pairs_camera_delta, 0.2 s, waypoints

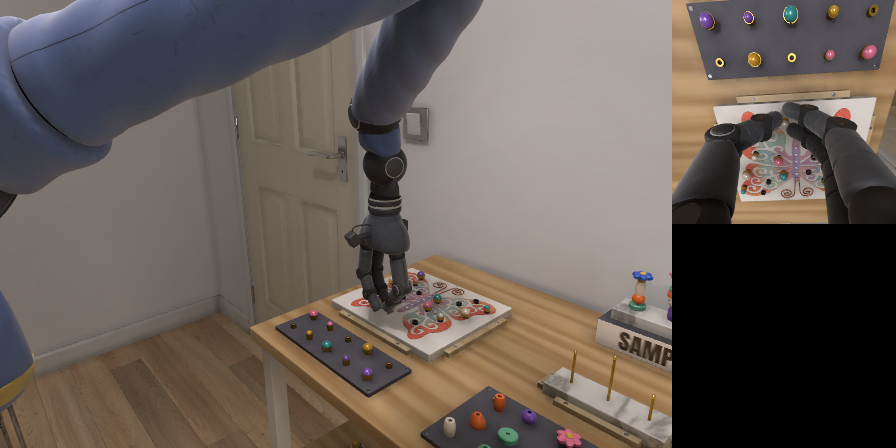R 93 146 936, 3 95 31, -52 -25 82, 1, tips 0 -13 176, 15 6 177, -15 14 178. Camera 512, -4 -95 -32

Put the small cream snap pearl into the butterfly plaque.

position x=+3 y=-15 z=+44 rotation rx=+0.5 ry=-0.1 rz=+0.0 grip=-1 thumb thumb_x=+0 thumb_y=+4 thumb_z=-1 index index_x=+0 index_y=+0 index_z=+0 middle middle_x=+0 middle_y=-5 middle_z=-2
